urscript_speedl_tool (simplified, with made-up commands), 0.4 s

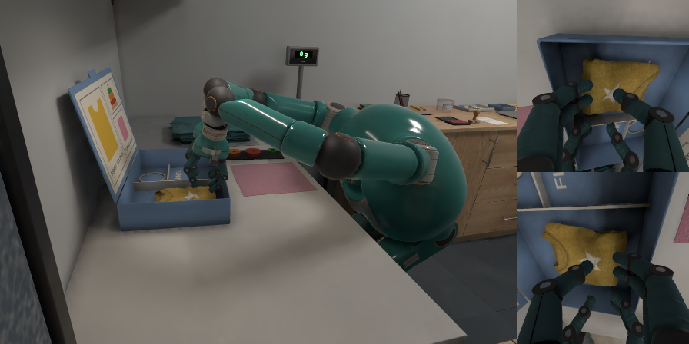R -143 392 881, -15 97 -19, 96 19 19, 27, tips 0 -22 146, 12 21 147, -12 21 146. L -130 391 797, -21 97 12, -97 -19 -18, 27, tips 0 23 145, 12 -22 147, -12 -22 147. Base. Camera 1243, 2 40 92, 100 -4 0

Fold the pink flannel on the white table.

right: speedl(in_tool([-0.006, 0.009, -0.055, 0.06, 0.01, -0.01]), a=5)
right: rq_move(201)
right: set_thumb([0.000, 0.000, 0.000])
right: set_index([0.000, 0.000, 0.000])
right: set_middle([0.000, 0.000, 0.000])
left: speedl(in_tool([-0.007, -0.010, -0.055, -0.05, 0.01, 0.01]), a=5)
left: rq_move(200)
left: set_thumb([0.000, 0.000, 0.000])
left: set_index([0.000, 0.000, 0.000])
left: set_middle([0.000, 0.000, 0.000])
set_base([0.000, 0.000, 0.000])
